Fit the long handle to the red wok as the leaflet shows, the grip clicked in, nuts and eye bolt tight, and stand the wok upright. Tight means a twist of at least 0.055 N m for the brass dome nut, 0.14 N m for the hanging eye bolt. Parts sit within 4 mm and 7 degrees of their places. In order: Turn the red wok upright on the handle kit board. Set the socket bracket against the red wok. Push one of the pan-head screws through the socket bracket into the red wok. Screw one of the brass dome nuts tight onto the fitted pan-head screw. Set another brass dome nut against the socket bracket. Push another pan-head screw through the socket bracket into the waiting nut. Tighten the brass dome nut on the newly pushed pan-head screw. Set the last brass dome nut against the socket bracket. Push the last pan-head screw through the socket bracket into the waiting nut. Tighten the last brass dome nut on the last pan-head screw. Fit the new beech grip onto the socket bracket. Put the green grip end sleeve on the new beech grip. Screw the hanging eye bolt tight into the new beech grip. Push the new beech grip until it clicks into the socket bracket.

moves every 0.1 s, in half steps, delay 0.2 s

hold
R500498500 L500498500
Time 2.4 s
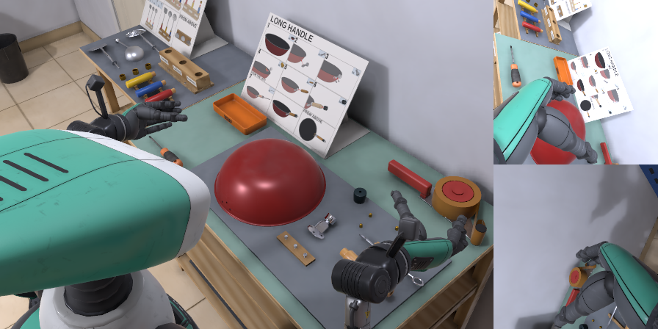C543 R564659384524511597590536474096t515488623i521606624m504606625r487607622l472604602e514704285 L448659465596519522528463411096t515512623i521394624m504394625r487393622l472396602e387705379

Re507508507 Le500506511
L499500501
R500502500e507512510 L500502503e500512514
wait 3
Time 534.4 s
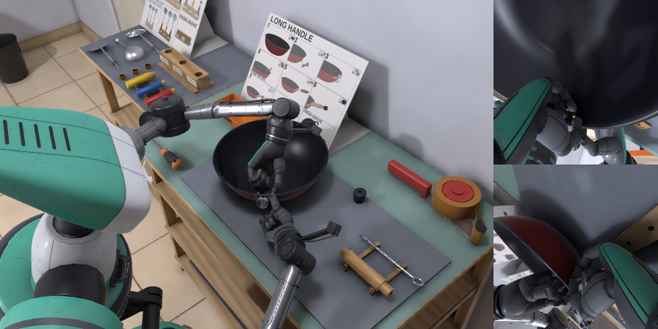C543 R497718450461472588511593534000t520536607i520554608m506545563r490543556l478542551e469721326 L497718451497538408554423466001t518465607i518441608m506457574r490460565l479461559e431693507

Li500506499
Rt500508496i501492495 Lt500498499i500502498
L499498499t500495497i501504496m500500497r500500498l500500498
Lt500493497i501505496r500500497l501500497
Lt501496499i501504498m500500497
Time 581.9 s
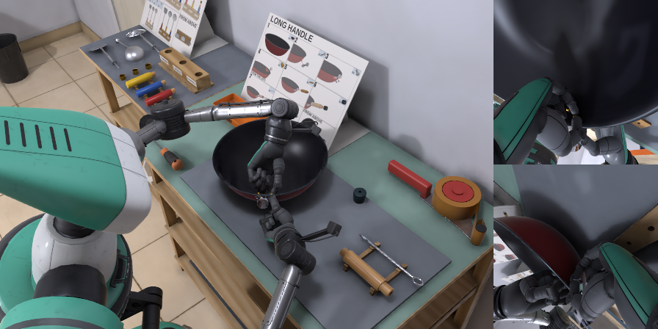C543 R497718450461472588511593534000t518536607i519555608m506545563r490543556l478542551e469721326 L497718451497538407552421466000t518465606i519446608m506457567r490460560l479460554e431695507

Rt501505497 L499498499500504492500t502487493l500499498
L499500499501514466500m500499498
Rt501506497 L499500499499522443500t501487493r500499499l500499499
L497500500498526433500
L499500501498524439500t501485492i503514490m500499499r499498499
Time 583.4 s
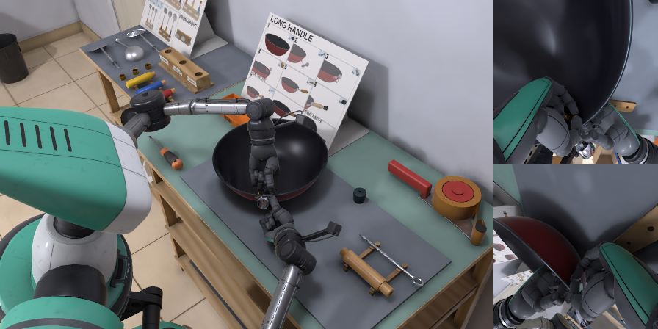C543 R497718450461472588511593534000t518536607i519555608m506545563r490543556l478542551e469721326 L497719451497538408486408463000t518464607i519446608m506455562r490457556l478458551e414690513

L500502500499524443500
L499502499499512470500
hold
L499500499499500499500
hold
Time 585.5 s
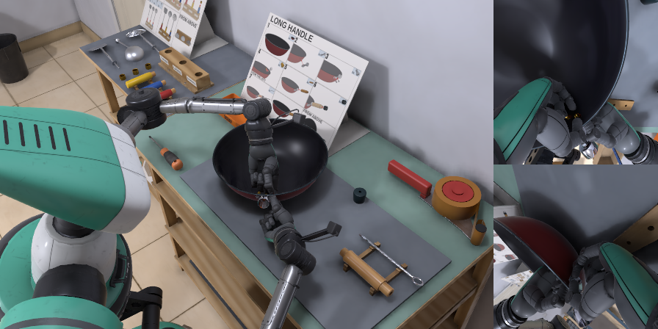C543 R497718450461472588511593534000t519536607i521554608m506545563r490543556l478542551e469721326 L497719451498537407499407463006t518467607i518436607m506456570r490459562l479462557e417691512

Rt503510494i502491495 L500498497503486541500m500500502r500500502l500499501
Rt502509495i501492495 L499498499t500499499
Rt502510495i501491495 L497498500499500501500i500502500r500501501
Rt502511494i502490494 Lm500500501
L499498499
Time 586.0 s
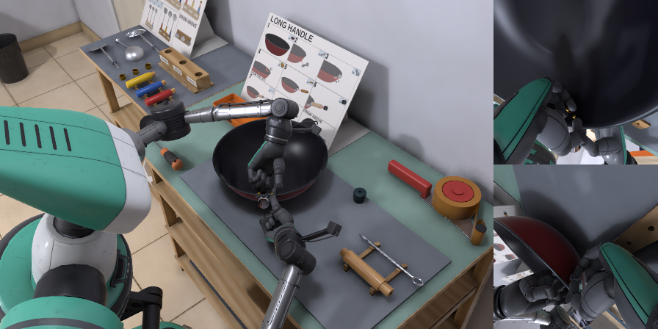C543 R497718450461472588511593534000t519536607i519554608m506545563r490543556l478542551e469721326 L497718451497538408552422466005t518467607i518438608m506456573r490459565l479461559e431696506

Lt500501500i501505500
hold
Li501505500
Rt502510494i502491494 Li500506499
Rt501507496i501494496
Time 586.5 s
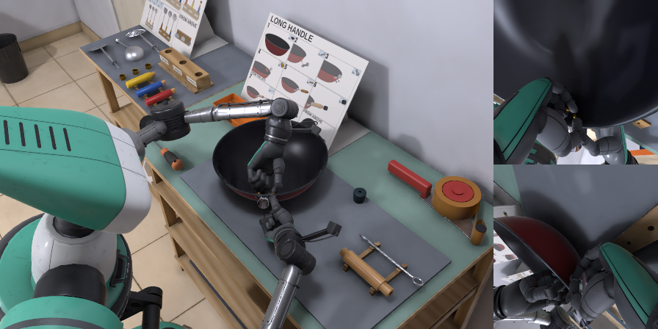C543 R497718450461472588511593534000t519536607i519554608m506545563r490543556l478542551e469721326 L497718451497538407552421466003t517467606i519443608m506456574r490460566l479461559e431696506

Rt501505497i501495497 Lt500497499i500503498
Lt501489495i502509494m500500498r500499498l500500498
Lt502484491i503513490m500500497r500500497l501500497
Lt501488494i502511493m500500497r500500497
Lt501487494i502512493m500500497r500500497l501499497
Lm500500497r500500497
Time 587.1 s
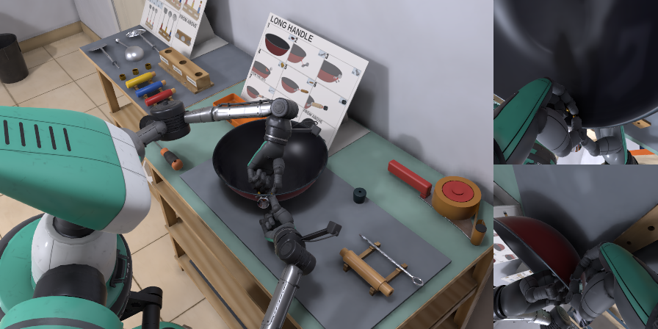C543 R497718450461472588511593534000t519536606i519554608m506545563r490543556l478542551e469721326 L497718451497538407552421466000t518465606i519446607m506456572r490460564l479461558e431696507

Rt501506497i501494497 Lt501486493i502514492m500500497l500500498
Rt501508496i501493496 Lt501488493i502512492m500500497r500500497l500500498
Rt501509495i501492495 Lt501486492i502514491m500500497l500500498
Rt501510495i501491495 L499500499499506487500t503484490i504516489m500500497r500499497l500499498
Rt502510494i502490494 L499500499498516460500t503481488i504518487m500500497l500499498
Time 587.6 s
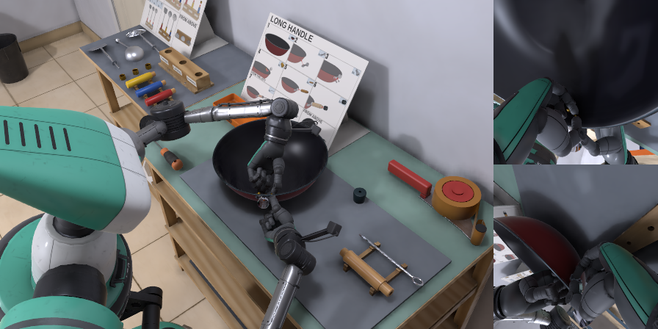C543 R497718450461472588511593534000t519536606i519554608m506545563r490543556l478542551e469721326 L497718451497538407552422466000t517465606i519446608m506456568r490460560l479460554e431696507

Rt502511494 L499500499500524439500m500500497r500499498
L499500499499528432500m500499498r500499499l500499499
Ri502489494 L499500499499524443500i504518486r500499499l500499499
L499500499499512470500m500499499r500499499
Lt499484490i504516488r499499499
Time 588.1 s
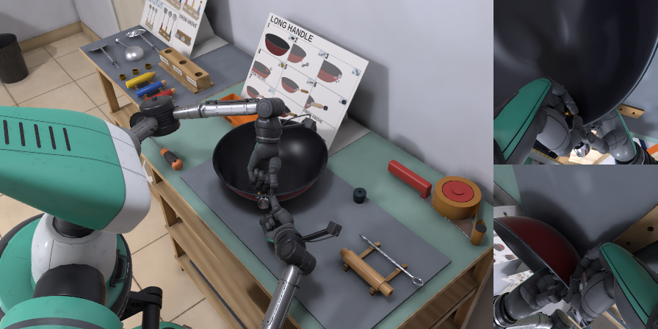C543 R497719450461472588511593534000t519536606i519555608m506545563r490543556l478542551e469721326 L497718451497538408514409462000t520465607i519446608m506456563r490459557l478459551e422693511

L500500497t499481488i504518486r499499499
L500500497500500500500t500479486i505520484
Lt501476482i506523480r500499500
L499500499499508479500t501474481i506524479
L500500497499518452500
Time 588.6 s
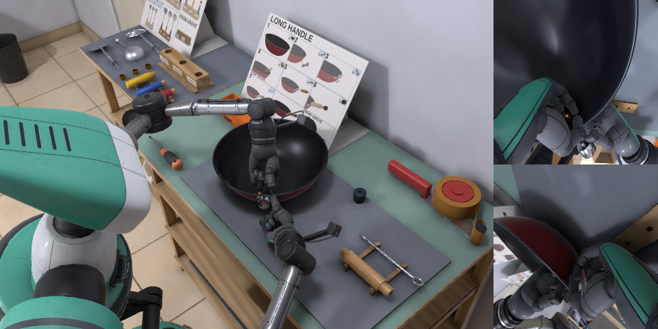C543 R497719450461472588511593534000t520536607i522554609m506545563r490543556l478542551e469721326 L497719451497538408499408462000t520465606i519446608m506455562r490457556l478458551e418692512

L499500499498526436500t501475481
L499500499498528433500i506524478
L500500497499518452500
L500500497499508479500
hold
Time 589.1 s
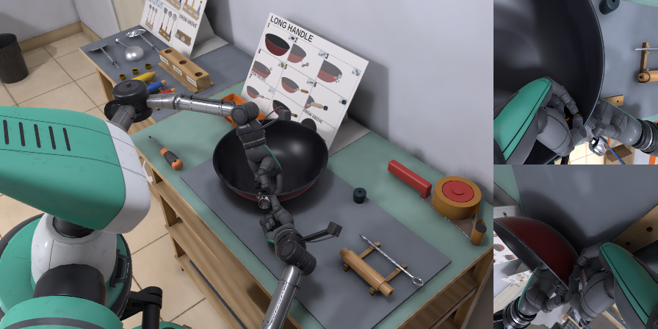C543 R497719450461472588511593534000t520536607i522554609m506545563r490543556l478542551e469721326 L497719451497538408452418468000t520463606i519446608m506455562r490457556l478458551e406684515

hold
Lt500478484i506523481
Lt499489494i502512493
L500498497t500501500i500501500
Li499499500
Lt500502500i499498500
Lt501502500i500497500
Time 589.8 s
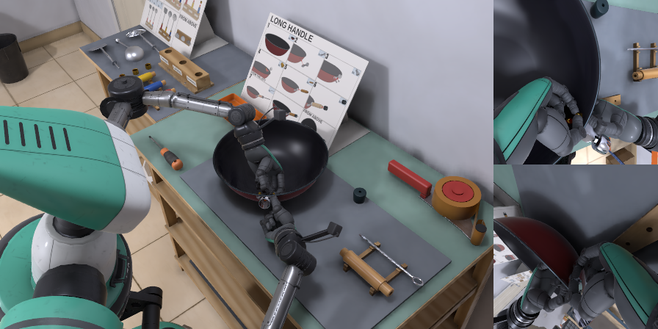C543 R497719450461472588511593534000t520536607i522554609m506545563r490543556l478542551e469721326 L497719451497538408447421469000t520464606i520446609m506455562r490457556l478458551e403681515

Lt501504500i500496500
Lt500504500i499495500
Lt500502500
Ri499489492 Lt500499500i499496500
Lt500499500
